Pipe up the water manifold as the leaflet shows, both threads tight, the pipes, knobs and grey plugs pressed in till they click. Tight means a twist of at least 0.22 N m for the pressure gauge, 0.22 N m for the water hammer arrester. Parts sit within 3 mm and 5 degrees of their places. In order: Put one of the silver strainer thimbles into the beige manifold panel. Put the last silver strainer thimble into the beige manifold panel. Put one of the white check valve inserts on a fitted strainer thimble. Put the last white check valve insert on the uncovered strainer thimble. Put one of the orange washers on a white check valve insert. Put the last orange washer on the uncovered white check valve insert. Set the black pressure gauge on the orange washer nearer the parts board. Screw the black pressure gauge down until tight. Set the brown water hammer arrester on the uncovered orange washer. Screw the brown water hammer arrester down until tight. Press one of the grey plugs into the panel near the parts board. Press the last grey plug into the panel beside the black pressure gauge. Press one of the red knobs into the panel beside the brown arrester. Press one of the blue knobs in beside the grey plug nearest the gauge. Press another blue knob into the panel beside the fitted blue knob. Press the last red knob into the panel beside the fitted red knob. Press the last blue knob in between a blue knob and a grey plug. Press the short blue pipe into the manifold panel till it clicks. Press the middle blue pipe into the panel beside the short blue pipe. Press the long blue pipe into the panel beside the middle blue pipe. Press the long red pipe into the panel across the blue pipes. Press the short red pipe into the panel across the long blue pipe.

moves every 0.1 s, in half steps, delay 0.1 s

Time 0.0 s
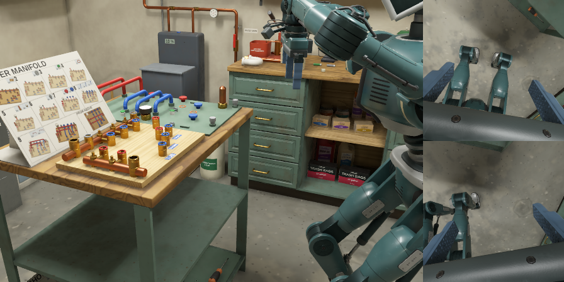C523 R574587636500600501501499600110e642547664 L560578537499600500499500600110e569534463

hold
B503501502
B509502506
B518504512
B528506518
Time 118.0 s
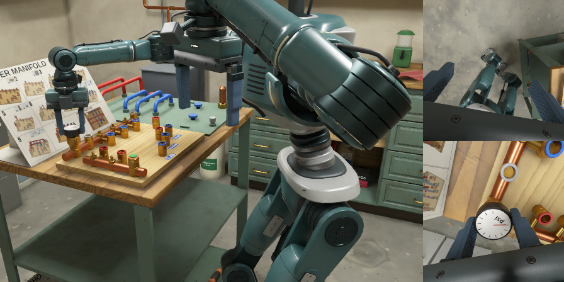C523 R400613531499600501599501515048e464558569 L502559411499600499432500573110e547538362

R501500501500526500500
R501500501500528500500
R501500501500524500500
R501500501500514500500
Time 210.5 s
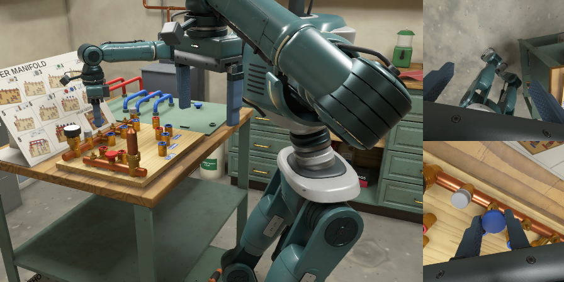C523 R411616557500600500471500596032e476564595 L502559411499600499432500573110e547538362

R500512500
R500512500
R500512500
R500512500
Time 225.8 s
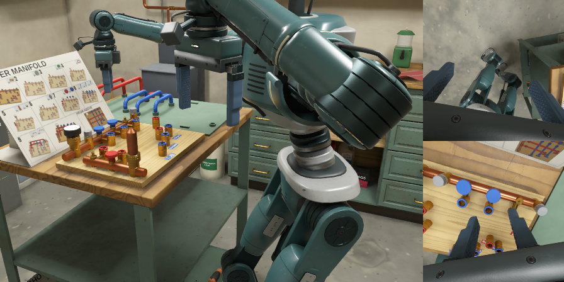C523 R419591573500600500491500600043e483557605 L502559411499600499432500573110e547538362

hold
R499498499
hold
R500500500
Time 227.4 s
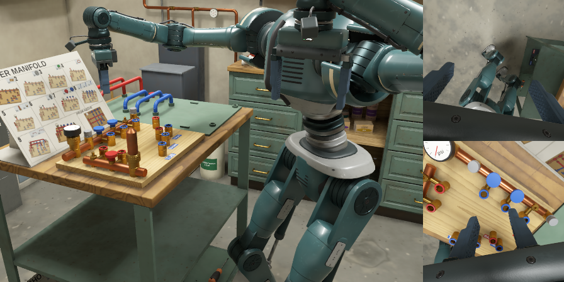C523 R420589557501600500460500592043e471556607 L550559430499600499412500548110e604538394

B473469552
B476474544
B480479535
B485485526
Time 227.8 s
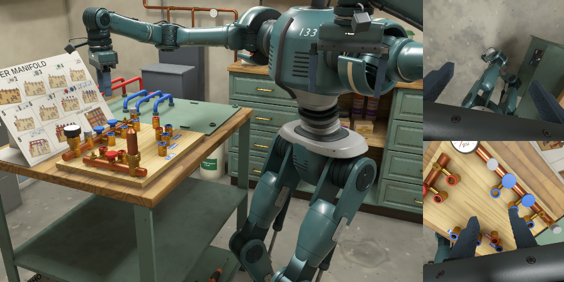C523 R422589550501600500447500585043e464556607 L569558444500600499406500534110e630538418

B492491516
hold
hold
hold
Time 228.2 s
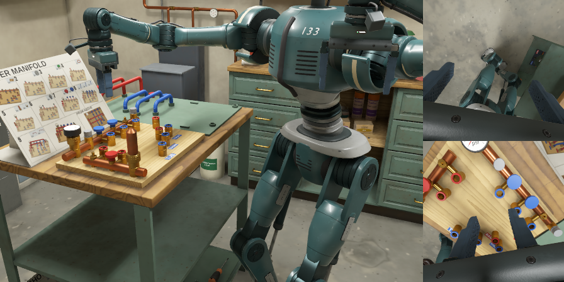C523 R422589548501600500443500582043e462556607 L574559448500600499405500531110e638538427

hold
hold
hold
R493510493
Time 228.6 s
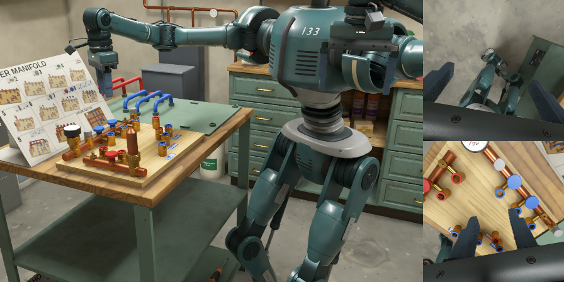C523 R422589548501600500443500582043e462556607 L574559448500600499405500531110e637538427

R487520485
R473540470
R461558462
R455574470
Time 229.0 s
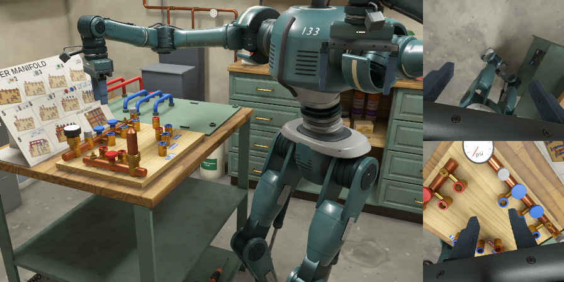C523 R418595544501600500443500582043e461557603 L574559448500600499405500531110e637538427

R453580489
R470560535499502501500
R491536581499504501507
R506514606499506501500
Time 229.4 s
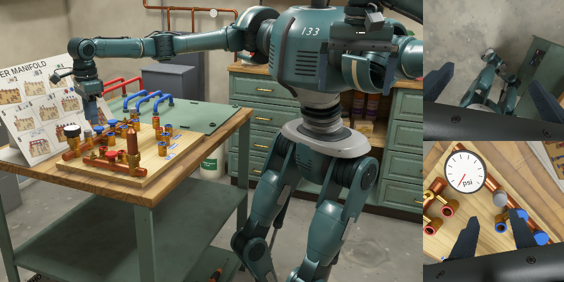C523 R410610546501600500444500583043e461562597 L574559447500600499405500531110e637538427

R516504607500508500500
R518500608500510500500e530488595
R518500608500510500500e537478593
R518500605500508500500e539482582
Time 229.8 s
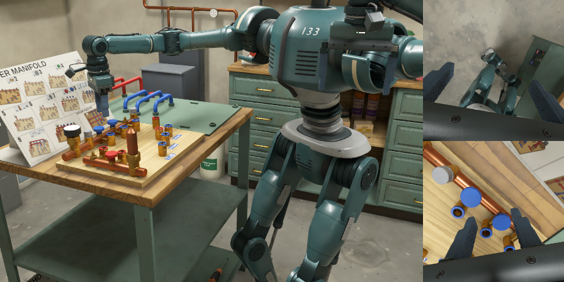C523 R413611570500600500449500586050e467562619 L574559448500600499405500531110e637538427

R518500608501508499500e543480577
R519500607501510499500
R518498605500510500500
R516498607500508500500
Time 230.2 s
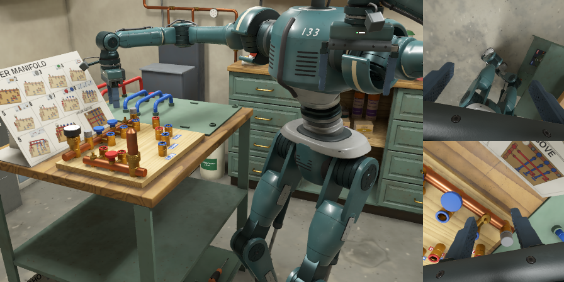C523 R418611593500600500456500590050e476558636 L574559448500600499405500531110e637538427

R518500608500508500500
R518500605500508500500
R518500605500510500500
R518500605500510500500
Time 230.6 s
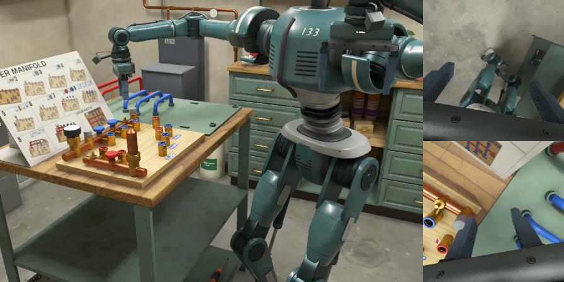C523 R422611617500600500461500592050e488552648 L574559448500600499405500531110e637538427

R516500607501508499500
R516502607501508499500
R518502605500510500500
R518500608500510500500
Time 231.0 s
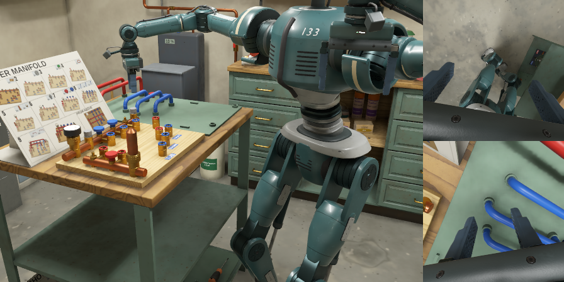C523 R426611640500600500468500595050e497546655 L574559448500600499405500531110e637538427

R518498605501508501500
R518500605501508501500
R518500608500510500500
R518500608500508500500
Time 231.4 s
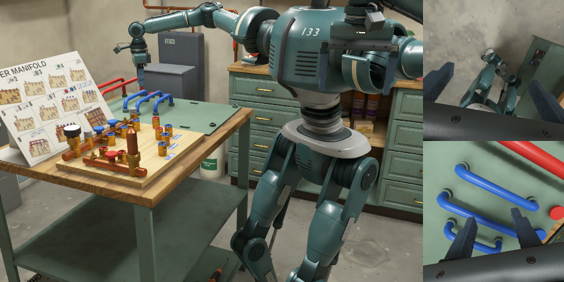C523 R430611663500600500474500597050e503542658 L574559448500600499405500531110e637538427

R516504604500506500500
R516510604
R515522600
R513546577
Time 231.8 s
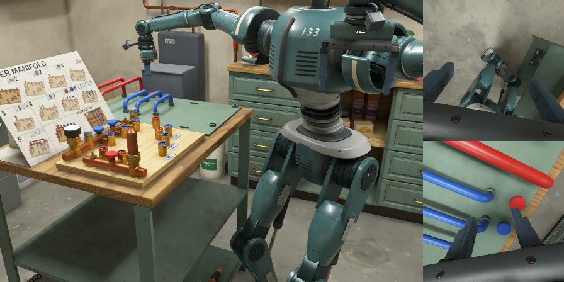C523 R434612687500600499478501598050e502544657 L574559448500600499405500531110e637538427

R508562545
R503554524503502500500
R500536508
R500518500
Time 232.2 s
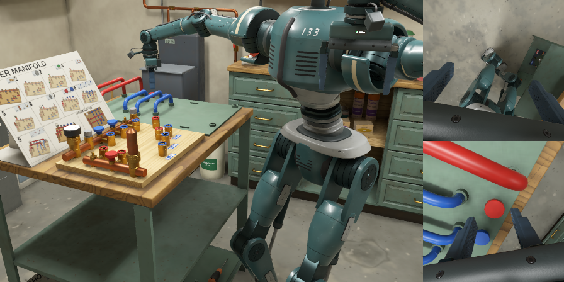C523 R436623696500600500478500598050e496549654 L574559448500600499405500531110e637538427

hold
R500500500
hold
R500500500
R500506500
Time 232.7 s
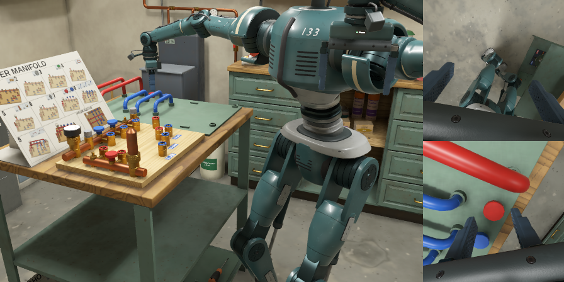C523 R436624696500600500479500598050e495550653 L574559448500600499405500531110e637538427

R497516500
R497528500
R499534501
R500528500
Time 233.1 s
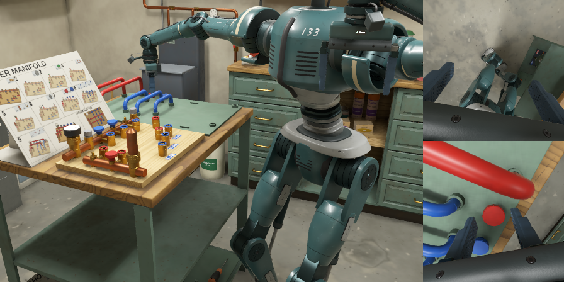C523 R435629696500600500478500598050e493552652 L574559448500600499405500531110e637538427

R499518501
R500510500
hold
hold
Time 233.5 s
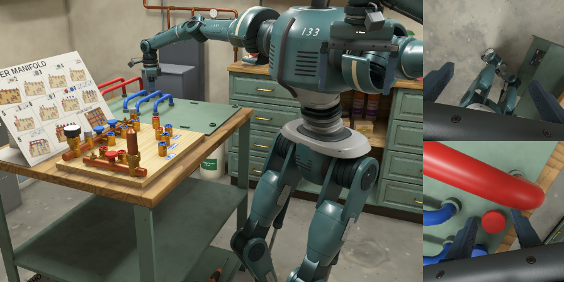C523 R435632696500600500478500598050e490554650 L574559448500600499405500531110e637538427

R501498501500500500472
hold
R500500500
hold
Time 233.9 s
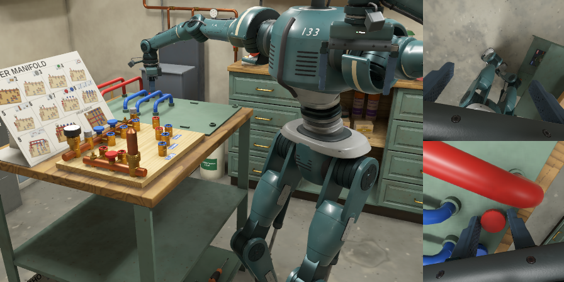C523 R435632696500600500478500598035e491554651 L574559448500600499405500531110e637538427

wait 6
R500502500
hold
hold
R499490499
R499472499
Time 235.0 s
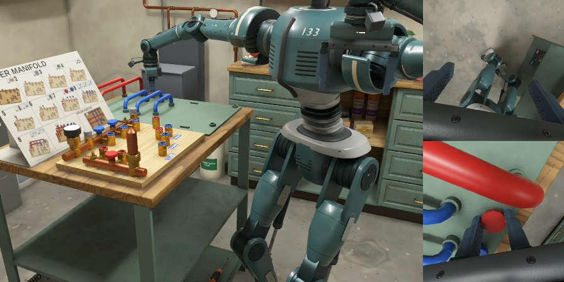C523 R435632696500600500478500598032e491554650 L574559448500600499405500531110e637538427

R500442500
R501420496
R499414477
R495418455500498500500
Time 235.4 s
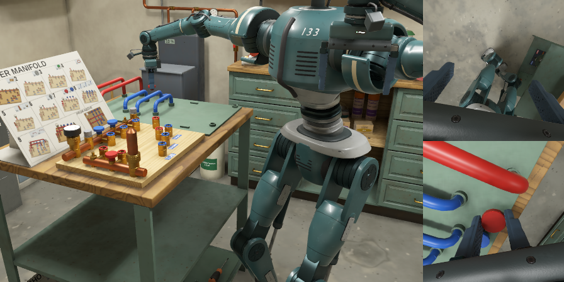C523 R435621695500600500479500598032e496549654 L574559448500600499405500531110e637538427

R492442428500494500500
R493470404499490499500
R492490390499486499500
R492500390497480500500
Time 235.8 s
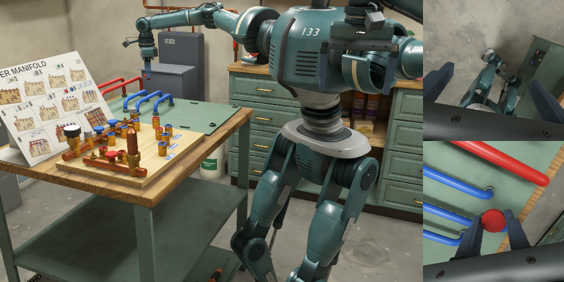C523 R434608681500600501475499597032e504542658 L574559448500600499405500531110e637538427

R492502390497476500500
R491500389499476499500
R491500389499476499500
R489502390500476500500
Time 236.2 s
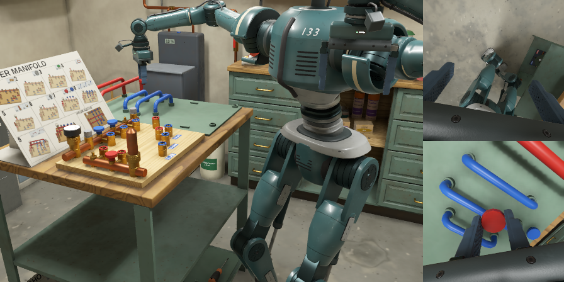C523 R432608657500600500459500591032e505541658 L574559448500600499405500531110e637538427

R489500390500474500500
R491500391499474499500
R491500391497476500500
R492502393499476501500
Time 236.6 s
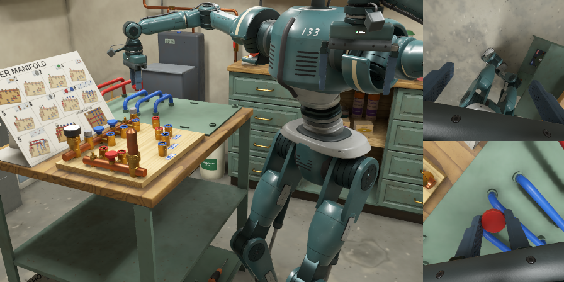C523 R429608633500600500442500582032e499544656 L574559448500600499405500531110e637538427

R491500391500476500500
R491500391500476500500
R491500391500476500500
R491500391499474499500e444532452
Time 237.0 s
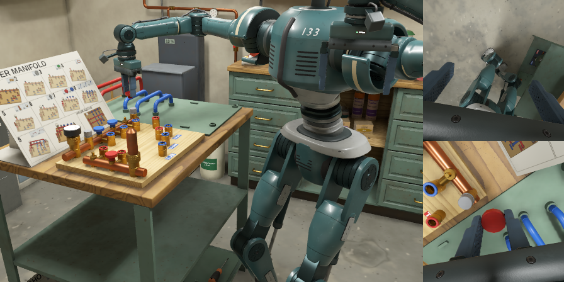C523 R427608609500600500429500570032e489550650 L574559448500600499405500531110e637538427

R489500393499476499500e445528444
R489500390499476501500e445526436
R491500391499476501500e449526432
R492500390500474500500e450522424
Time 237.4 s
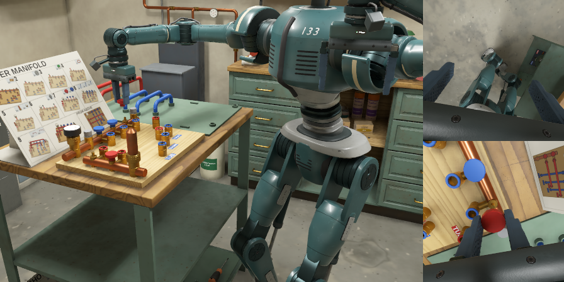C523 R424608585500600500417500556032e477557637 L574559448500600499405500531110e637538427

R489502393500476500500
R489500390499476501500
R491500391499476501500
R491500394499476501500
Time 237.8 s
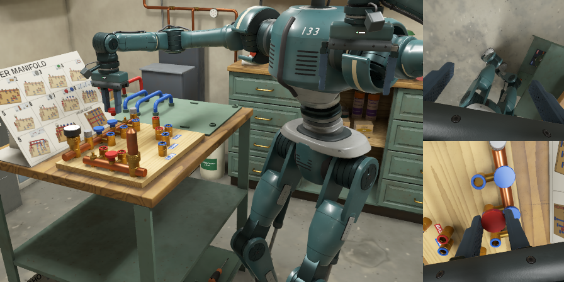C523 R422608561501600500408501539032e467561620 L574559448500600499405500531110e637538427

R491500391500480500500
R491500389500484500500
R492502390500490500500
R491504394499496501500
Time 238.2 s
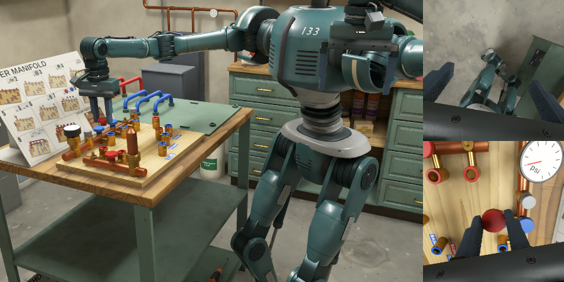C523 R420608537501600500403501524032e461563598 L574559448500600499405500531110e637538427

R490512401
R492522417
R496528451
R498528482
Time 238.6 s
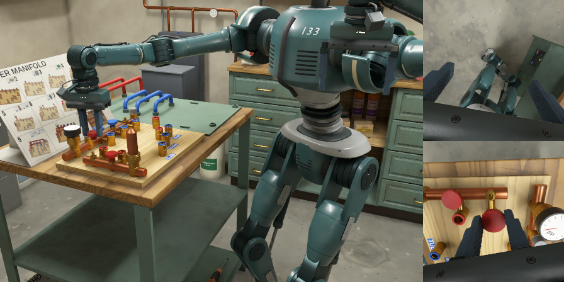C523 R418611516501600500403501522032e462563576 L574559448500600499405500531110e637538427

R499518499
R499506501
hold
hold
hold
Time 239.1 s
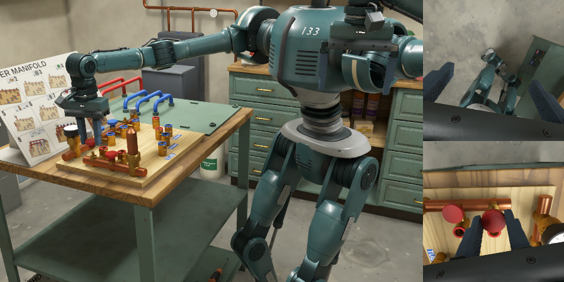C523 R417614514500600499403500523032e463564573 L574559448500600499405500531110e637538427

hold
R499498501
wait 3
R500504500
R501508499
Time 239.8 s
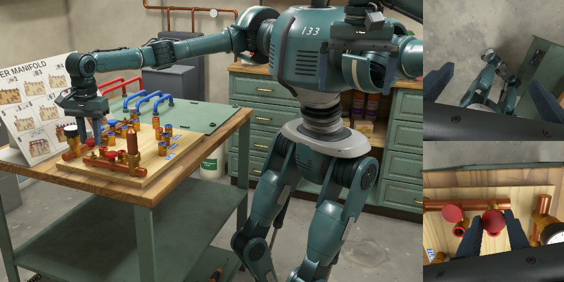C523 R417614514500600499403500523032e463564573 L574559448500600499405500531110e637538427

R501510499
R501512499
R501512501
R500512500
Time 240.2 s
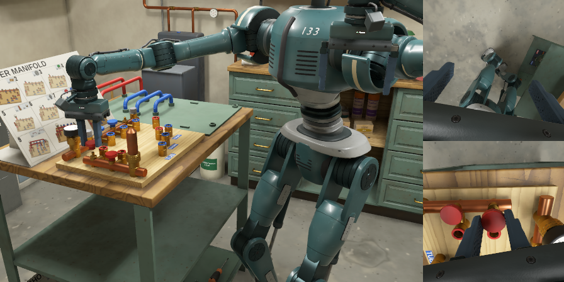C523 R417616514500600500403500523032e463565573 L574559448500600499405500531110e637538427

R500510500
R501510499
R500510500e499496501
R500512500
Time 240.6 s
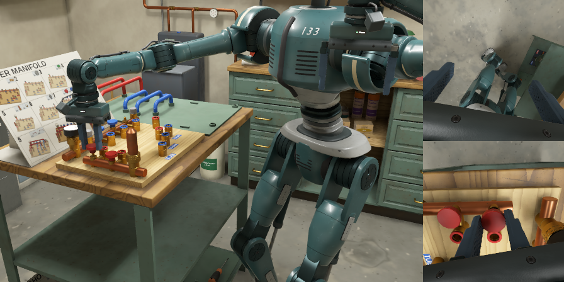C523 R417618514500600499403500523032e463566573 L574559448500600499405500531110e637538427

R500510500
R500512500
R500512500
R500512500
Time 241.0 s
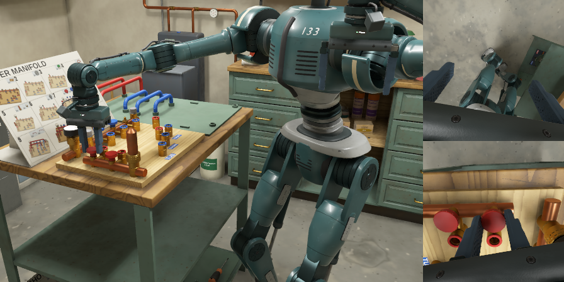C523 R417621514500600499403500523032e463566573 L574559448500600499405500531110e637538427

R500518500
R500522500
R500524500
hold
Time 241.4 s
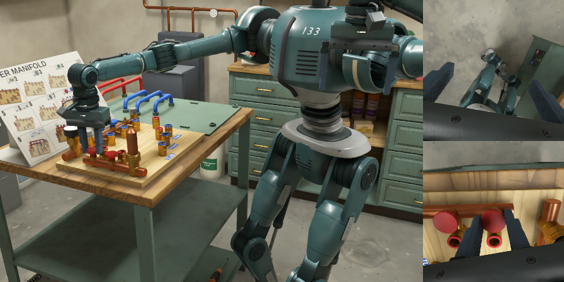C523 R417621514500600499403500523032e463567573 L574559448500600499405500531110e637538427

R499502499
hold
hold
hold
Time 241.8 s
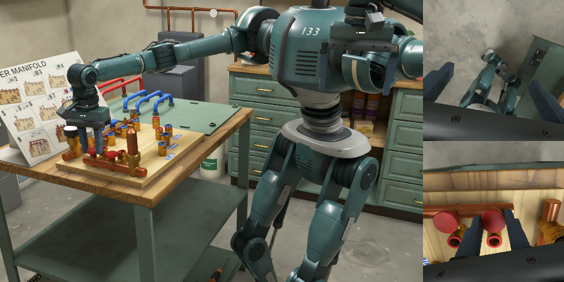C523 R417621514500600500403500523032e463567573 L574559448500600499405500531110e637538427

hold
hold
R500500500
R500498500
hold
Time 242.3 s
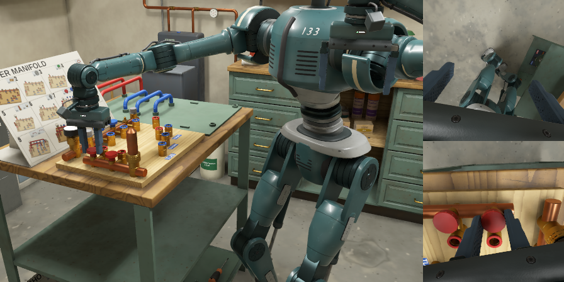C523 R417621514500600500403500523032e463567573 L574559448500600499405500531110e637538427

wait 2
R500498500500500500511
hold
R500498500
hold
